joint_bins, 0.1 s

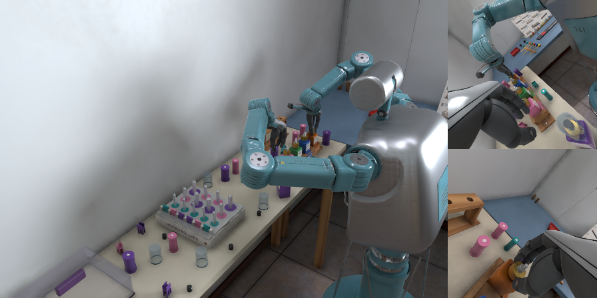R joints 132 32 -119 115 94 -104 159, 475 -237 916, 0 0 -100, 10 -99 0, 21, tips 8 28 124, 25 65 126, 6 65 125. L joints 111 47 -78 110 116 -71 -26, 457 106 998, 0 0 -100, -1 100 0, 26, tips 15 -27 124, 24 -67 126, 6 -68 125. Torso joints 188. Base. Camera -222 1298 1784, 53 -68 -50, -79 -61 -2

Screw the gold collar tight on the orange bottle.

140 126 124 128 135 130 121 70 129 126 128 128 130 128 128 130 128 127 135 129 131 129 128 127 66 128 133 129 129 126 128 128 127 129 128 128 128 128
